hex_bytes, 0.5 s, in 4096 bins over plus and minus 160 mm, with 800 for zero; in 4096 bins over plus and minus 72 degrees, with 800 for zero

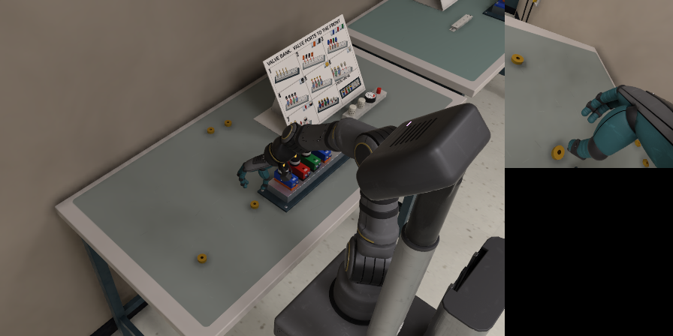R 4 1033 947, 0 100 1, -97 -1 24, 36, tips 13 15 104, 20 64 105, 5 64 105. Base. Camera 1173, 0 71 70, 100 0 0

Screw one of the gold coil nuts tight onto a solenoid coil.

D7BBA0A6880A80656D8EE800800800800800800800800800800800800
